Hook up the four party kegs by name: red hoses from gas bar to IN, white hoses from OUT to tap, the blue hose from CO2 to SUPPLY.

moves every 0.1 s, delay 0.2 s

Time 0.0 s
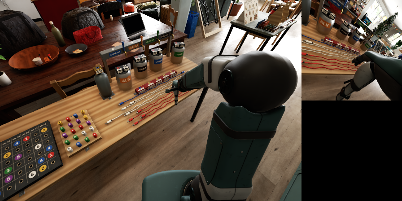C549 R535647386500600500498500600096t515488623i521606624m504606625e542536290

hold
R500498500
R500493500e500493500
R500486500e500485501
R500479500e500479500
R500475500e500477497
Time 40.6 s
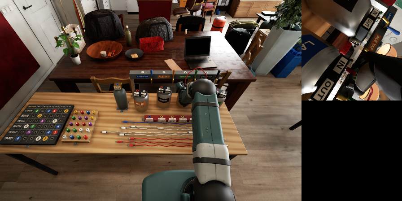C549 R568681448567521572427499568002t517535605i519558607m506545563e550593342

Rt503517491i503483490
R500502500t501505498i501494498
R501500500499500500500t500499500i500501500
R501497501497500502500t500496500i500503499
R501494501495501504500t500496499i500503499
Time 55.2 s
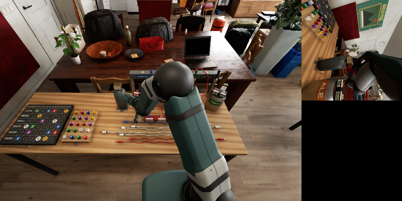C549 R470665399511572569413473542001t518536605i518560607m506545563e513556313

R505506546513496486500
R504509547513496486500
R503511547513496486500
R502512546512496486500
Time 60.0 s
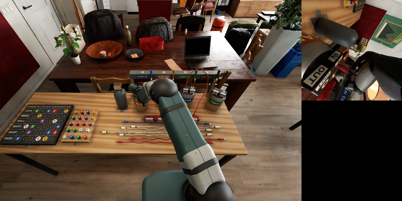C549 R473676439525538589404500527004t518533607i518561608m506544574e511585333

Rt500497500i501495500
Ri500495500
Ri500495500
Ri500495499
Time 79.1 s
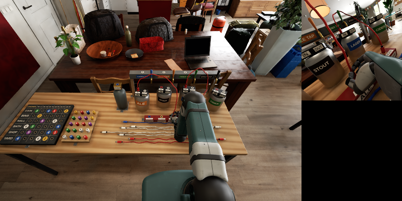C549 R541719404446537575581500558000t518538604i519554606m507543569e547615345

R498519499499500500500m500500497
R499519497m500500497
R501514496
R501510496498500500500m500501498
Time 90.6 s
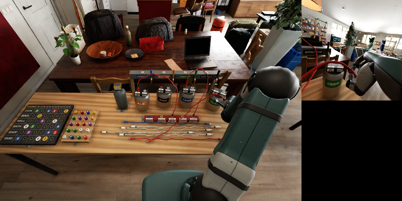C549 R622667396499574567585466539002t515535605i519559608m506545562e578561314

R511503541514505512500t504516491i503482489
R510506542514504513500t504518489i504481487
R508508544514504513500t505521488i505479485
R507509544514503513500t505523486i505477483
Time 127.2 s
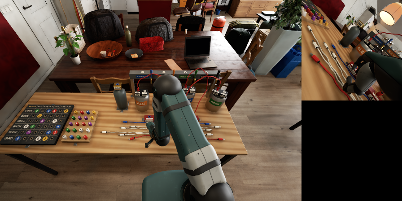C549 R491714361487598517466480592015t517526607i517568607m506543574e510581330

R449513492487504510500
R456518493489504508500
R470525494492503505500
R483529496495501502500
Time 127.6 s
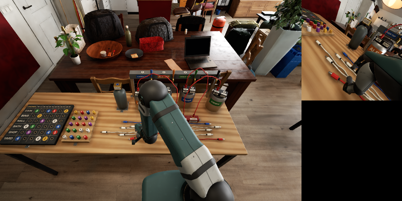C549 R470720358472596500474492596015t517526607i517568607m506543574e499584326

R493526498
R498519499
R500510500
R500504500
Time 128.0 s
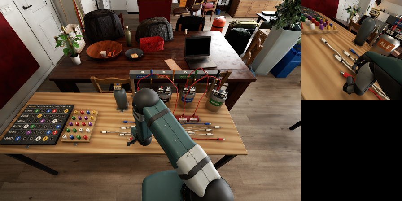C549 R466730356471595496475497597015t517526607i517568607m506543574e495594327

hold
hold
hold
R500507503t500503499i500498499
R499515506t500509497i501492497m500500498
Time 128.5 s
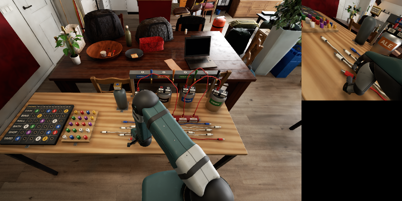C549 R466731356471595496475496597015t517526607i517568607m506543574e495595327

R499517505t500504499i500496499m500500499
R500514502t501510497i502491497m500500498
R500508500t500496502i499503502m500500502
hold
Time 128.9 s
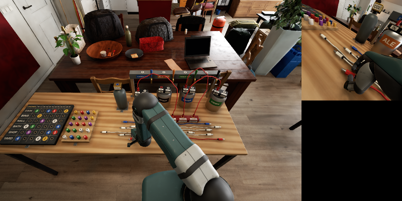C549 R465737358471596496475496597006t517532605i518563606m506543573e494601328

Rt500493502i499506503
Rt500497501i499504502
Rt500502501i500498501
Rt500504501i501495500
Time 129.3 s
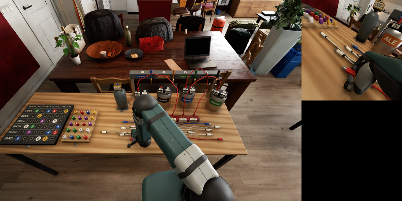C549 R465738358471596496475496597010t518529606i518566608m506543574e494602329

Rt500504500i501494499
Rt500504500i501494499
Ri501494500
Rt500498500i500499500
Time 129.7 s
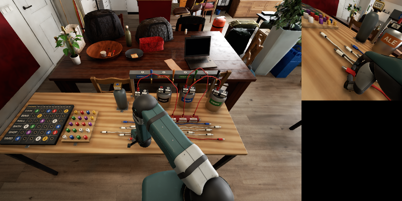C549 R465738358471596496475496597006t518532606i518562608m506543575e494601329

Rt500506497i501492496m500500499
Rt501517491i503483489m500500497
Rt503525484i505476482
R501497499i505477484m500500497
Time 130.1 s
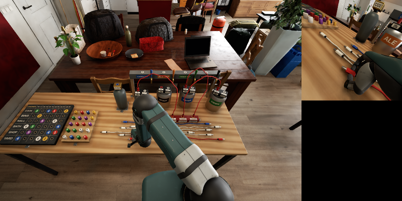C549 R465738358471595496475496597002t518534606i519559607m506543573e494602329

R500492499m500500497
R500488500t503522486m500500497
R500487500t503518489i504481488m500500497
R500491500t502515492i503484491m500500497
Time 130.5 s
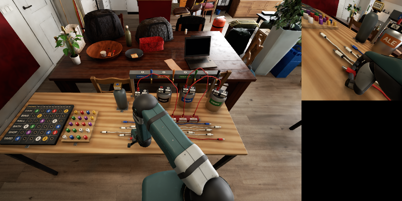C549 R465736358471596496475496597001t518535605i519559607m506543570e495599328

R500496500t501511495i502487494m500500497
Rt501510495i502488494m500500497
R500499500m500500497
hold
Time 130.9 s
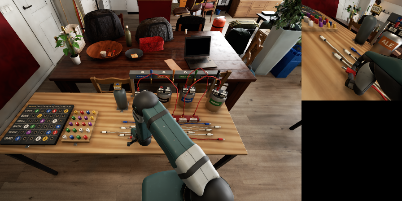C549 R465733358471596496475496597001t518534606i518559608m506543566e495596328

hold
R500492502502498499500m500501499
R500482503504496498500
R500468506507492496500
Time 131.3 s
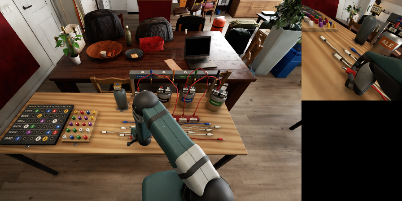C549 R465732358471596496475496597002t518534606i518559608m506543564e495595327

R499456507510489494500
R499447509512488493500
R499444509512488492500t502512494i503487493m500501499
R499443510513488492500t502515492i504485490
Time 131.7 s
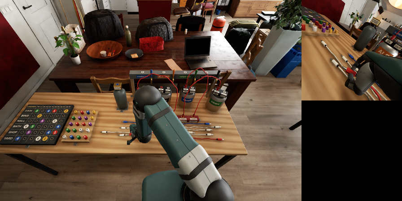C549 R465715362478597506461485591002t518534606i518559608m506544563e498581323

R500444510513488492500t502517490i502482488
R505446512514489491500t503519489i501481487
R512450515514490490500t503522487i505479486
R523457519514493490500t503524485i505477484
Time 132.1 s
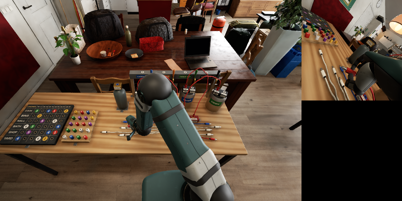C549 R465694366486597520446476580002t518534605i518558607m506545562e505562315

R532464522514496490500
R539471525514498489500
R543476527514499488500
R544479529513500488500t503521487i504479485
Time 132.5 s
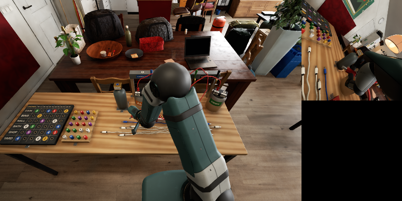C549 R476676375498592539435469569002t517535605i519558607m506545562e515552310

R544481530513501487500t503519489i504481487
R542484534513500486500t502517491i503483489
R539487538513500485500t502513493i502486492
R535492543512500485500t502510495i502489494
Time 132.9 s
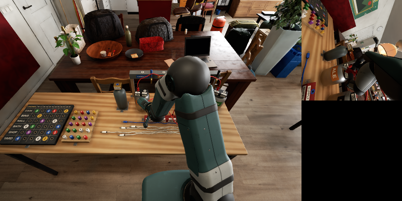C549 R494667387513582556429469563002t518535605i519558608m506545562e523550310

R531497546512499484500
R527501549512499484500t502513493i501486491
R523505551512498483500t502516491i502484489
R520508553511498483500t502519489i504482488
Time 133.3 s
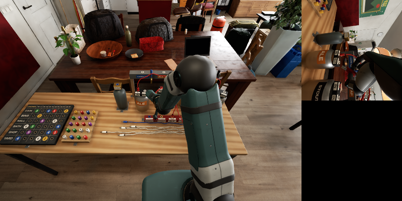C549 R508664406529566569422475557003t518534606i520558608m506545562e528556318

R518510554510498483500t502521487i505480486
R517511554510498484500t502523485i505478484
R516512552510498484500t502524485i505477483
R514514546509499485500
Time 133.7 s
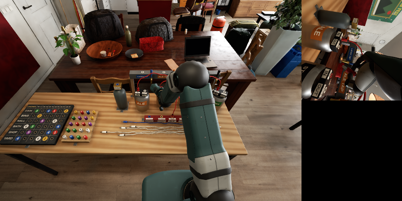C549 R517667428541547578416487552002t519534605i518558607m506545562e530569330

R510516538507499488500
R504516523504499493500
R500515509
R498510502t503522486i505478484
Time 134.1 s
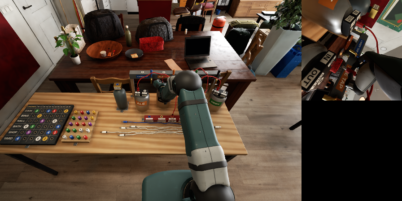C549 R522672446547529583413497550002t518535605i519558607m506545562e531584338

R499505500500500500500t502518490i504482488m500500499
Rt502514493i503485491m500501498
Rt501511495i503488494
Ri502489494m500500501
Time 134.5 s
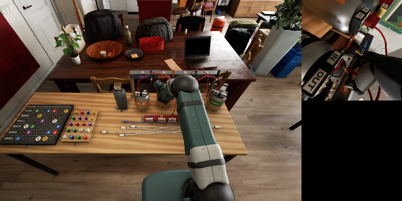C549 R522675448547528584413498550002t518534606i518558608m506546561e531586339

Ri501488493
hold
hold
hold
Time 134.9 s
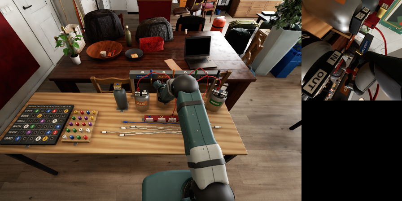C549 R522675448547528584413498550003t518534606i520558608m506546562e531586339

hold
R499504500
R499507501
R500509501
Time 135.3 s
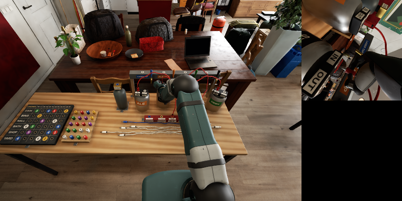C549 R522675448547528584413498550003t518534606i521558608m506546562e531587339

R500508500
R500506499502500499500
R500505498504500499500t502512494i500487492
R501508498t502515492i500485490
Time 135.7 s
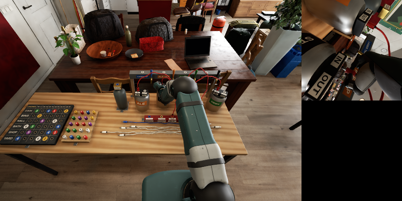C549 R522679448547527584413498550003t518534606i521558608m506546562e530590340

R501510499t503517490i502483488
R501509499t503520488i503481486
R500508499499500499500t504522487i504479485
Rt504524485i505478484
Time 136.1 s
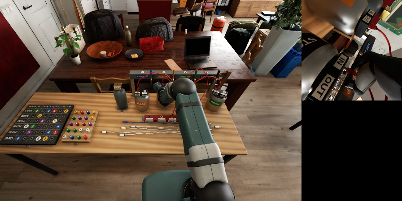C549 R522680448547524585413496549002t517534605i519558607m506546562e530592341

hold
hold
hold
R501502500500500500500t502513494i502487493
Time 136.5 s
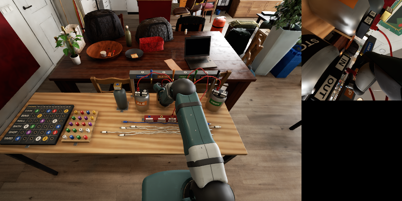C549 R522681448547524585413497549002t518535605i518558607m506546562e530592341

R501500500t500499500i500499500
R501498500497500501500t499497501i498501500
R502496499494501502500t499496500i495503499
R501489500494501502500t499496501i498503499
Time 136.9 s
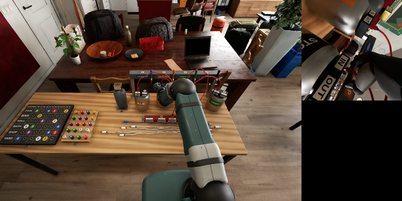C549 R522681448547525584413497550005t518533606i520560609m506546562e531591340

R500486501494501502500t500497500
R499488501493501502500t500499499i499503500m500500501
R500492501494501502500t500500499i499502500m500499505
R500495500496501501500m500499506
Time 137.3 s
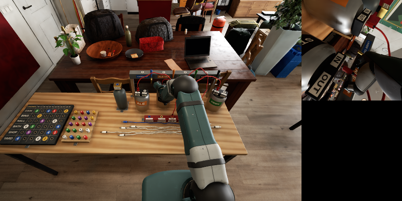C549 R522676448547534581414499551010t517529606i518563608m506546562e531585338

Rt500500501m500500506
R500500500m500500506
Rm500499505
Rt500505500i500495500m500499505
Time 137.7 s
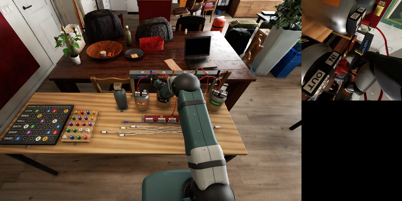C549 R522675448547538580414500551010t517529606i518564608m506545569e531583338

R500500500
R500501500
Rt500502500i501495500
Ri501495500
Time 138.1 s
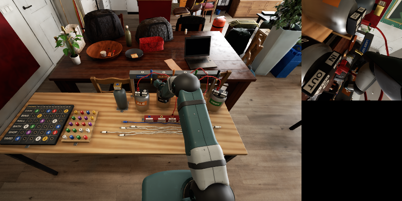C549 R522676448547538580414500551004t518533607i518560608m506544574e531583338

Rt500502500i501495500
Rt500503500i500495500
Rt500499500i500495500
R500501500500500500500t501504497i501495497m500500499
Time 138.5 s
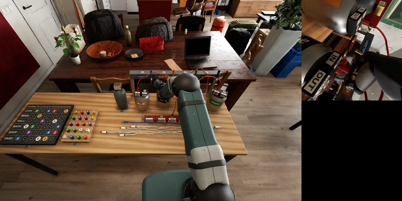C549 R522676448547538580414500551000t517535607i519555608m506544575e531584338

Rt502514492i503488492m500500497
Rt503522486i504482485
R500503500t504524485i505480484m500500497
R501505500m500500497
